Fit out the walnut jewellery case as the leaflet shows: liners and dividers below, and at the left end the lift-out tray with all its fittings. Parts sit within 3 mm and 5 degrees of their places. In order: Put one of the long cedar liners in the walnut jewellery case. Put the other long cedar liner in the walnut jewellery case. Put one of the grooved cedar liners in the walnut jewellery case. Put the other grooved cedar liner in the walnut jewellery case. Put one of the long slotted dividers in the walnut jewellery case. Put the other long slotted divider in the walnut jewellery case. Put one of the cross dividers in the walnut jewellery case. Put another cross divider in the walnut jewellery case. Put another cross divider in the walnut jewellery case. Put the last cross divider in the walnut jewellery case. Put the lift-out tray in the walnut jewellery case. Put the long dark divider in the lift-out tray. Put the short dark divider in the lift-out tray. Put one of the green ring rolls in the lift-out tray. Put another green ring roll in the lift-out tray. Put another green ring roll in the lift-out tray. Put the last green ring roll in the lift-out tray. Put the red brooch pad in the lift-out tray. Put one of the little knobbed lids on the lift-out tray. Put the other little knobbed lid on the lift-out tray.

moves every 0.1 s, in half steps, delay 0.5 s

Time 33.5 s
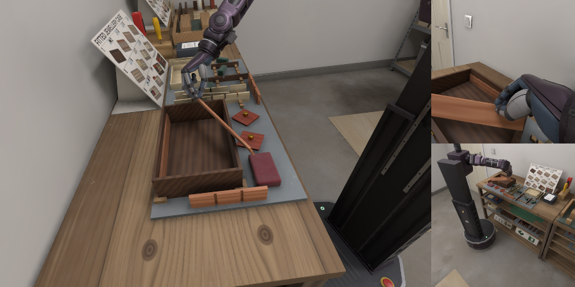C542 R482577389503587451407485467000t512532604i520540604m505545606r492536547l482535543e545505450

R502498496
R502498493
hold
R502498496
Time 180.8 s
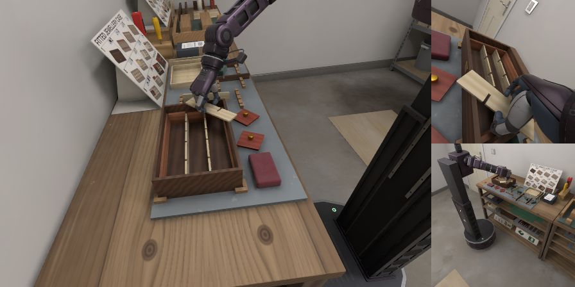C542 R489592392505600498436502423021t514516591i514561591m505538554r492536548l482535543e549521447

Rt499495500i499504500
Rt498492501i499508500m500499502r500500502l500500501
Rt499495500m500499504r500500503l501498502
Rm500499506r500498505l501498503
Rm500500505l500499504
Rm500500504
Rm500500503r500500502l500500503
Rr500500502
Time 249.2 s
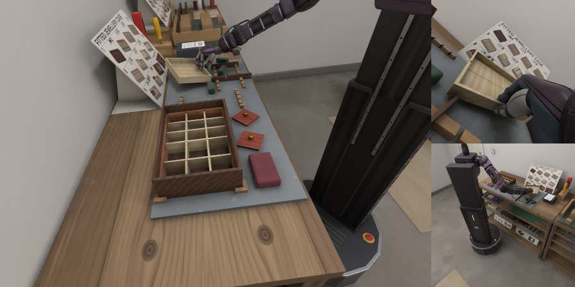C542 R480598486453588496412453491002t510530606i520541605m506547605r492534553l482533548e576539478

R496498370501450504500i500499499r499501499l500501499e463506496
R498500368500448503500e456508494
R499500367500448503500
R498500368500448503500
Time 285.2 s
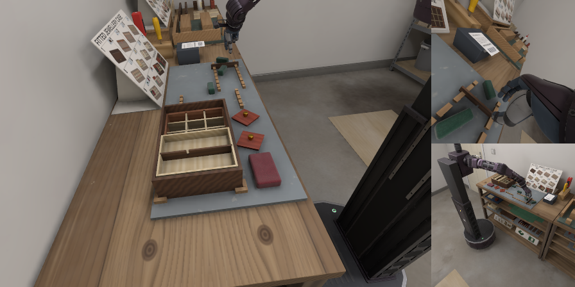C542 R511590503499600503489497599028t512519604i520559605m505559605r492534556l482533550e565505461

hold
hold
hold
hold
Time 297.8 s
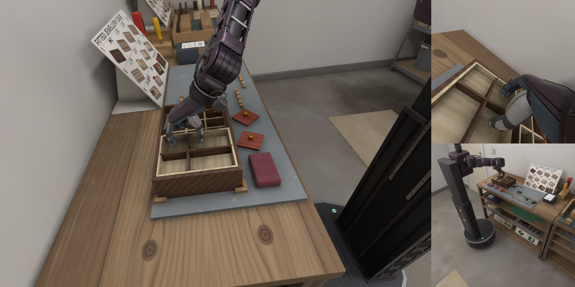C542 R476587356499600495400499501049t513508605i520570605m505570605r492534556l482533550e525512412

R502498632503492500500e552482577
R504500633503492500500e548480567
R503514620503494500500
R504538595503496500500
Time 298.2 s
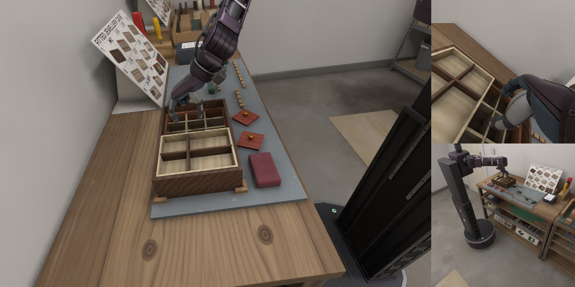C542 R475584377499600497400499497049t513508605i520570605m505570605r492534556l482533550e530506426

R502558561503498500500
R500564527
R501552504
R502528496
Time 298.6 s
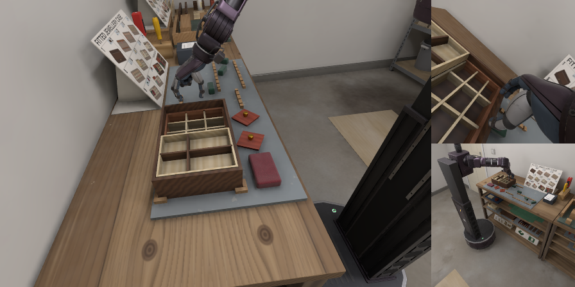C542 R475584403500600499400500492049t513508605i520570605m505570605r492534556l482533550e539502442

R503508497
hold
hold
hold
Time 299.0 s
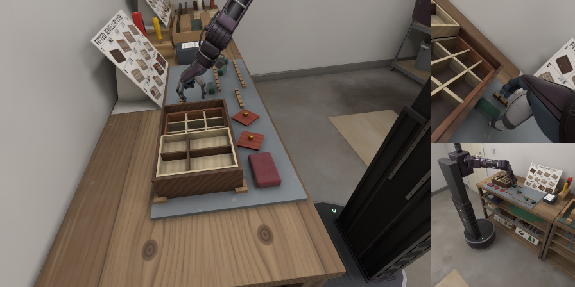C542 R475595415500600500400500490049t513508605i520570605m505570605r492534556l482533550e542506445

hold
hold
R501516499t500505500i500495500m500495500
R501532499
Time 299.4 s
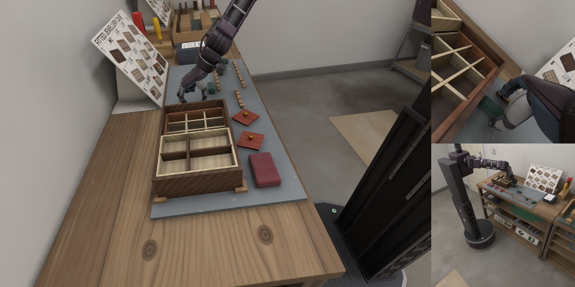C542 R476597414500600500400500491049t513508605i520570605m505570605r492534556l482533550e542509444

R501538499i500495500m500495500
R500528497t500504500i500495500m500495500
R501514499t500504500i500495500m500495500
Rt500504500i500495500m500495500
Rt500505500i500495500m500495500
R503498497t500505500i500495500m500495500
Rt500505500i500495500m500495500
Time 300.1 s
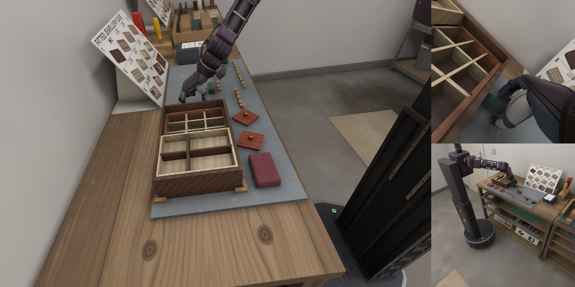C542 R476602414500600500400500491040t513513605i520565605m505565605r492534556l482533550e542513442

Rt500505500i500495500m500495500
Rt500501500i500495500m500495500
Rt500505498i500499499m500499499r500500499
Rt500507498i500499499m500499499r500500498l500500498
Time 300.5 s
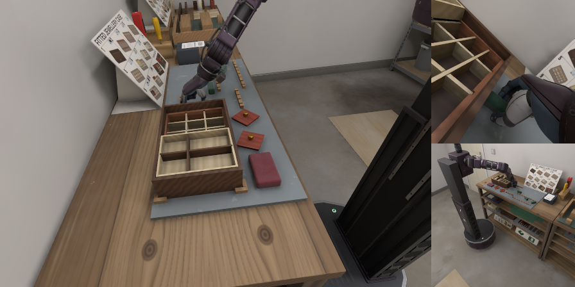C542 R475604414500600500400500491030t513517605i520559605m505559605r492534556l482533550e542515441

R501494499t500510498i500498499m500498499r500500497
R501470499t500508499i500496500m500496499l500500498
R501440499t500507499r500500498l500500498e501452516
R501408499
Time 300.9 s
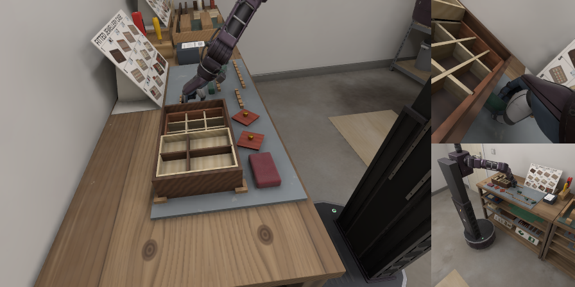C542 R476604414500600500400500491023t513520605i520555606m505555606r492534556l482533550e542514441

R502390493
R504394466t501507499i499496499r500501498l500501499e513446523
R507410434
R509446398
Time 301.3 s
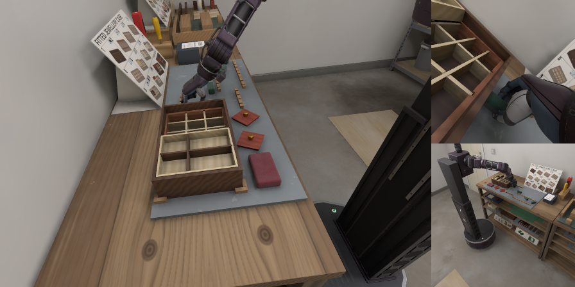C542 R476602414500600500400500491022t513521604i520556605m505556606r492534553l482533548e542513442

R509476377
R511496367
R512500366e447510432
R513500365
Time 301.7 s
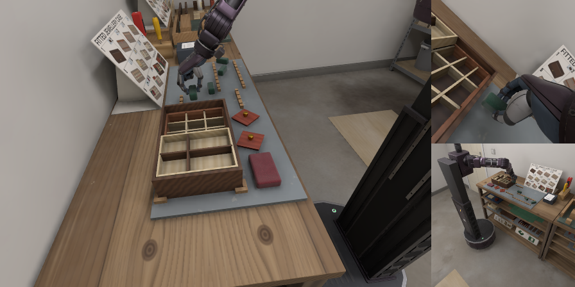C542 R476584413499600500400499491022t513521605i520555606m505555606r492534552l482533546e544501447

R512498366
R512498366e453516405
R512500366e457514398
R513500373e464512397
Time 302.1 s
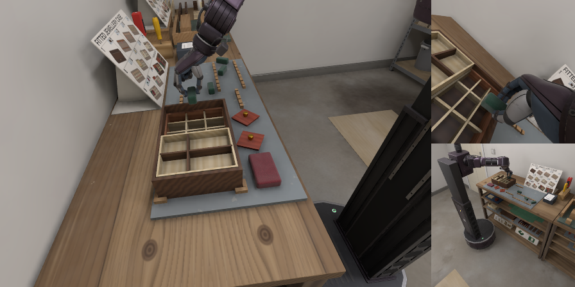C542 R477577391500600500400500491022t513521605i520555606m505555605r492534550l482534546e538501440

R513502382500500500500
R509516413
R506532448
R505530479
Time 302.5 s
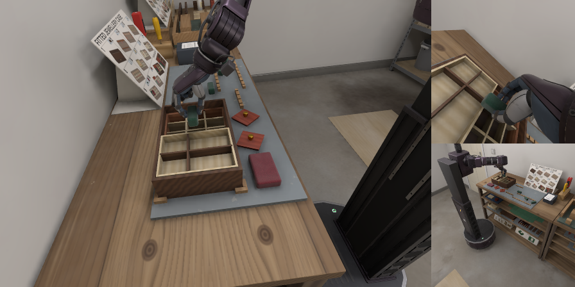C542 R479577365500600500400500491022t513521605i520555606m505555605r492534550l482534546e528503424

hold
hold
hold
hold
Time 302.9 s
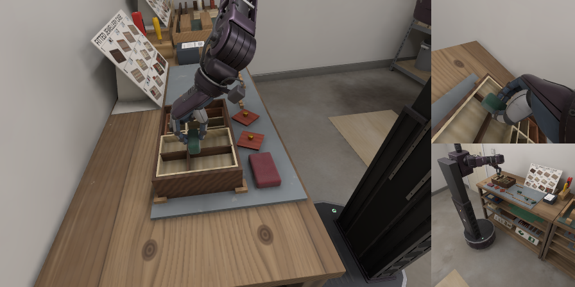C542 R481578343500600500400500491022t513521605i520555606m505555605r492534550l482534546e523506405

hold
hold
R500514497501502504500
R500528497504504510500
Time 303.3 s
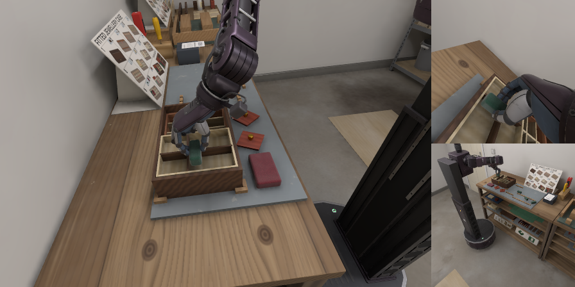C542 R482582341500600500400500491022t513521605i520555606m505555605r492534550l482534546e523509402

R500536497502504511500
R497532497503504509500
hold
R500508497
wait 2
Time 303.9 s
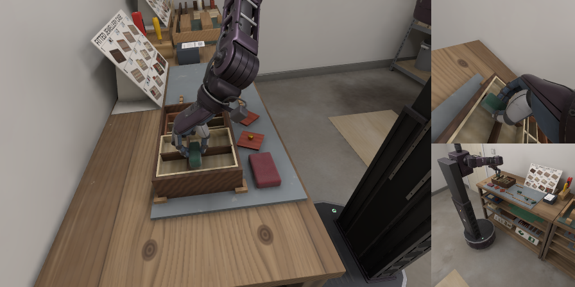C542 R481584341498600501400498492022t513521605i520555606m505555605r492534550l482534546e523511401

R501500499500500500500
Rt502508499
hold
hold
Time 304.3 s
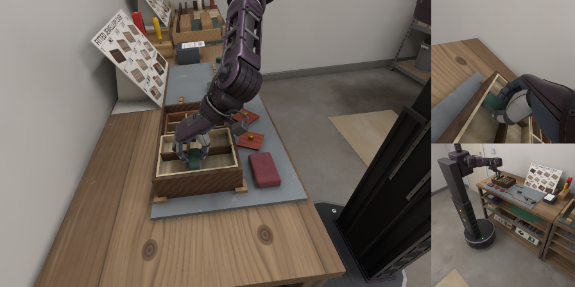C542 R481588340494600502400494494022t513520605i520555606m505555605r492534550l482534546e524515400

hold
hold
hold
hold
Rt502507498
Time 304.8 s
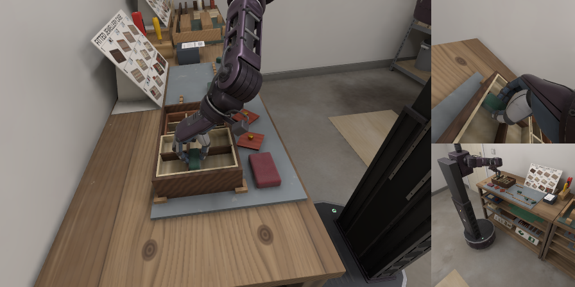C542 R481588340493600502400494494022t513520605i520555606m505555605r492534550l482534546e524515400

Rt501503499i500498499m500499499
Rt500499500i500501500m500501500
Rt500498500i500503500m500503500
Rt500496500i500505500m500505500
Rt500496500i500507500m500505500r500500502l500500501
Rt500498500i500505500l500499502
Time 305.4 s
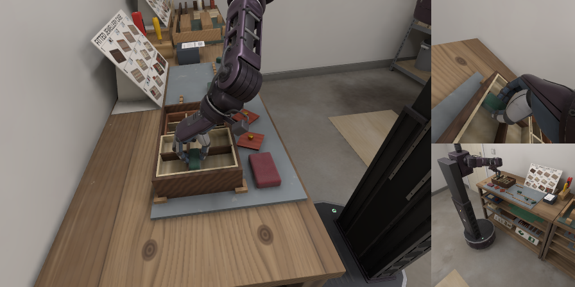C542 R481588340494600502400494494022t513520605i520555606m505555605r492534550l482534546e524515400

Rt499500500i500502500l500499503
Rt499502500r500500502
Ri500499500
Rl500500501
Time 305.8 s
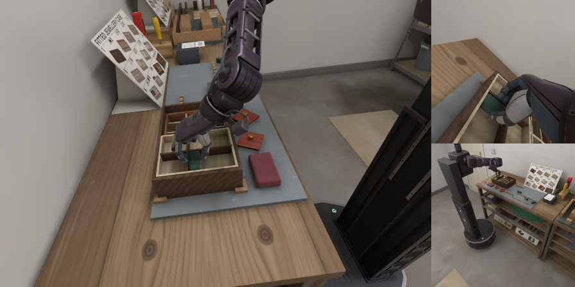C542 R481588341494600502400494494029t513517605i520558606m505559605r492534550l482534546e524515400

Rr499500502l500500501
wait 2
R503480497t500494500i500506500m500506500
R504466499t500482500i500518500m500518500
R503468500t500479500i500520500m500520500
hold
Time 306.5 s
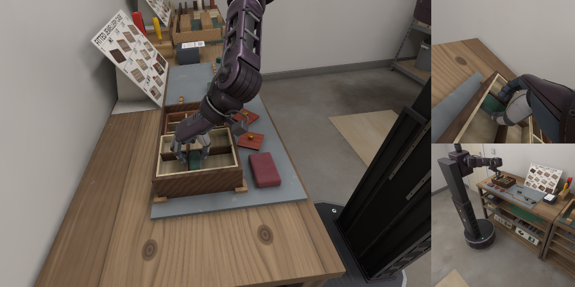C542 R481588340494600502400494494031t512518605i520561606m505561605r491534555l482533549e524515400

Rt500493499
hold
hold
B500497502
B499488507
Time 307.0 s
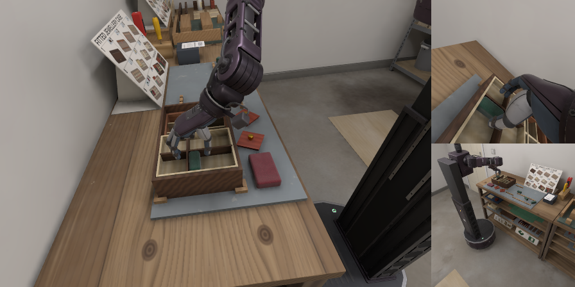C542 R481584340493600502400494494060t512503606i520576606m505576606r491534555l482533550e523513401

B498474513
B497461520
B496451525
B496446529
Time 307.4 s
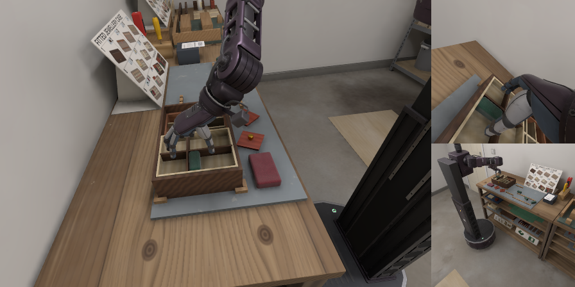C542 R481584341494600502400494494073t512496605i520582606m505582605r491534555l482533550e523512401

B496444530
R502500496 B496447528
R502500493 B496451526
B497462521
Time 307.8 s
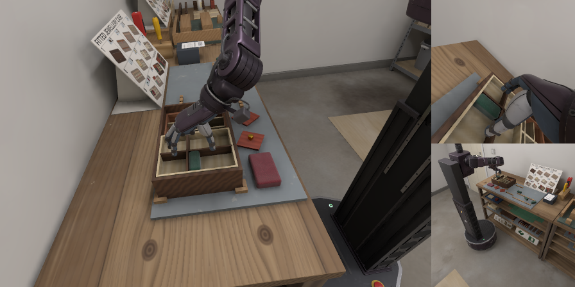C542 R481584344494600502401494490073t512496605i520582606m505582605r491534555l482533550e521512407

B498473515
B499487507
hold
hold
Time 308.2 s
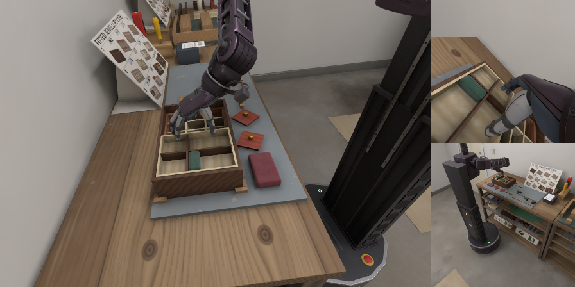C542 R481584357493600501402494482073t512496605i520582606m505582605r491534555l482533550e516512422

hold
hold
hold
hold
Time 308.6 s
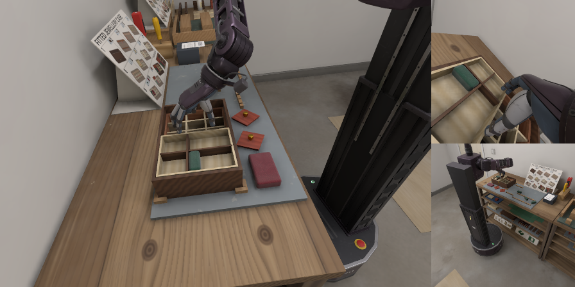C542 R481584363493600500403494477073t512496605i520582606m505582605r491534555l482533550e513512429

hold
hold
R507500529500504500500
R512502566500510500500
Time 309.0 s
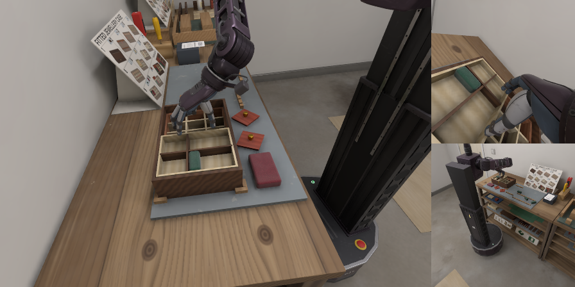C542 R481584362493600501403494477073t512496605i520582606m505582605r491534555l482533550e513512429

R516504602499514499500e503494585
R520504621499518499500
R521504631500520497500
R522504632501520499500e526490610
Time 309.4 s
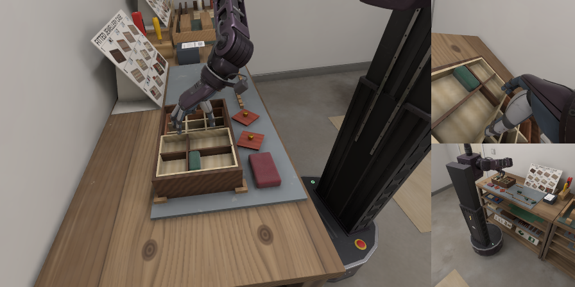C542 R481584362493600501403494477073t512496605i520582606m505582605r491534555l482533550e513512429

R522504635501520499500e534486610
R522504635501520499500e543488608
R522504638500520497500e553486609
R522506638500520497500e560486603
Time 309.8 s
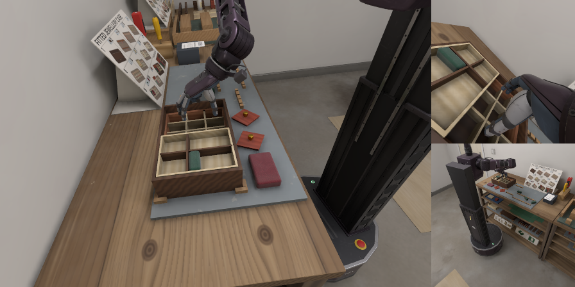C542 R483584380494600500401494485073t512496605i520582606m505582605r491534555l482533550e514512444

R522504638500520497500e567482599
R522504638500520497500e574482592
R522504638500520500500e579480585
R522504635500520500500e581478575
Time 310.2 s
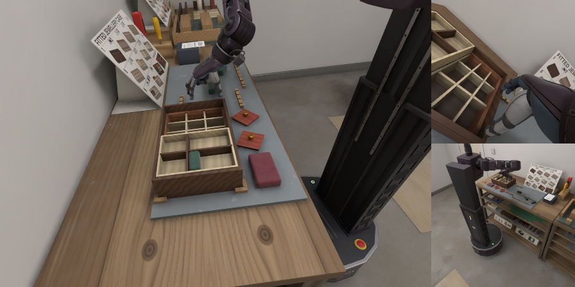C542 R488585409495600501400495500073t512496605i520582606m505582605r491534555l482533550e523509470

R522504638500522497500
R519504638500522497500
R520504639499520499500
R520504637500520500500
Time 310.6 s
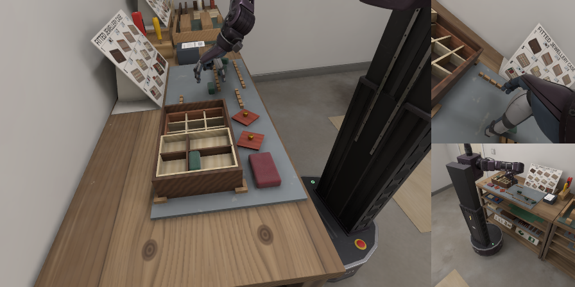C542 R491586433497600501401497512073t512496605i520582606m505582605r491534555l482533550e533507485

R520504637500520500500
R519504638501520499500
R519504638499520499500
R520506637499520499500
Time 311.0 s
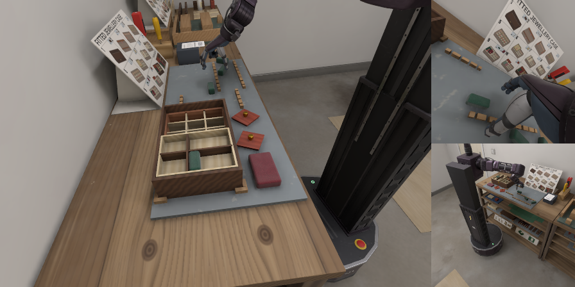C542 R495587461498600501404498526073t512496605i520582606m505582605r491534555l482533550e548503499

R519508627500520500500
R517514612501518499500
R510532575501512499500
R504546534
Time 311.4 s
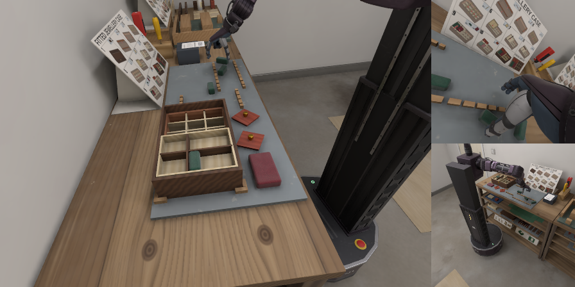C542 R498588488499600501408499539073t512496605i520582606m505582605r491534555l482533550e563499506

R500538506
R500518497500500500500
hold
hold
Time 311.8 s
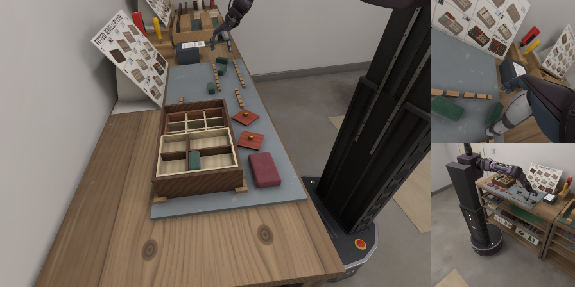C542 R502590513500600500414500550073t512496605i520582606m505582605r491534555l482533550e568497507

hold
hold
hold
hold
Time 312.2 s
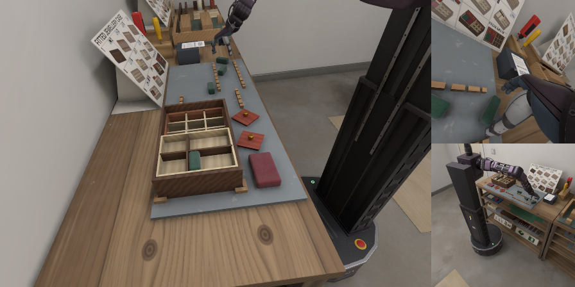C542 R502597518500600500415500552073t512496605i520582606m505582605r491534555l482533550e564500506

R500498497
R497498497
hold
hold
hold
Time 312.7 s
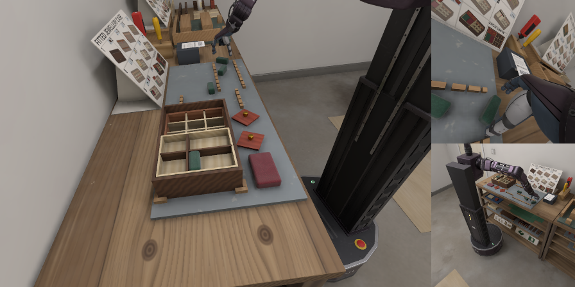C542 R503597518500600500415500552073t512496605i520582606m505582605r491534555l482533550e564500506

hold
R500512497
R499528499
R499536499500502500500
R497530497
R497518497
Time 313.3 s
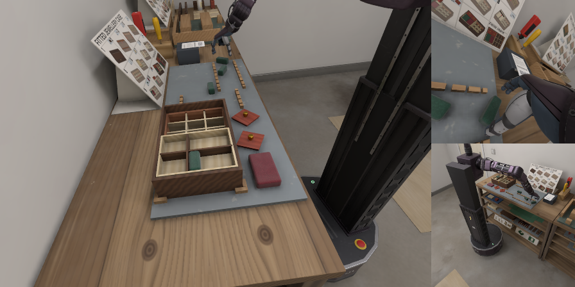C542 R502597517500600500415500552073t512496605i520582606m505582605r491534555l482533550e564500506

hold
hold
hold
R501498499t500504500i500496500m500495500
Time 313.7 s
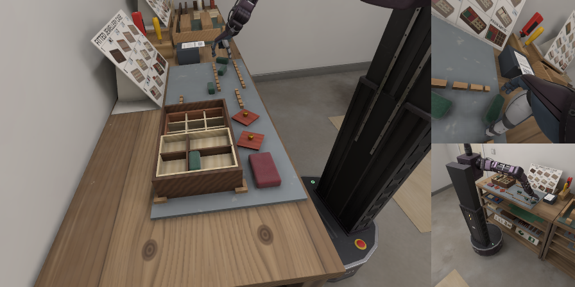C542 R502601518500600500415500552073t512496605i520582606m505582605r491534555l482533550e560502504

hold
Ri500496500m500495500
Rt500503500i500497500m500495500
Rt500503500i500496500m500495500
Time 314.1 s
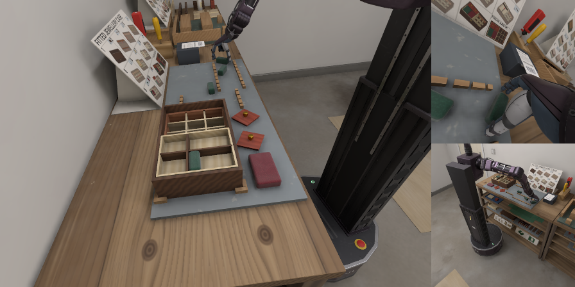C542 R502604517500600500415500553073t512496605i520582606m505582605r491534555l482533550e559504503

Rt500503500m500495500
Rt500503500i500496500m500495500
Rt500498500i500496500m500500499
Rm500501500
